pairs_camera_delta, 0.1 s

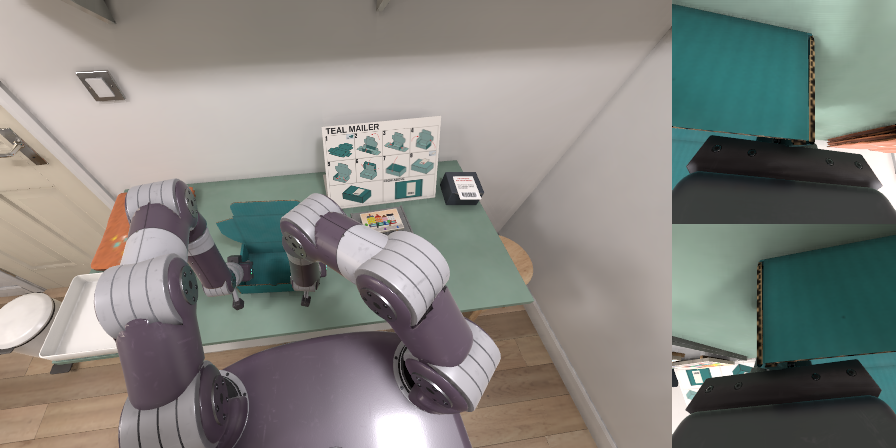R -77 127 913, -1 -3 100, -100 8 -1, 13. L -298 134 907, -6 -4 100, -100 3 -6, 13. Base. Head -10 54. Camera 839, 0 -58 -81

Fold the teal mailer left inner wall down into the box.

R: position x=+1 y=-1 z=+1 rotation rx=+2.4 ry=+1.0 rz=-1.3 grip=-9 | L: position x=-1 y=+6 z=+9 rotation rx=+1.4 ry=-1.0 rz=+0.7 grip=-9 | base forward=+0 left=+0 turn_left=+0.0
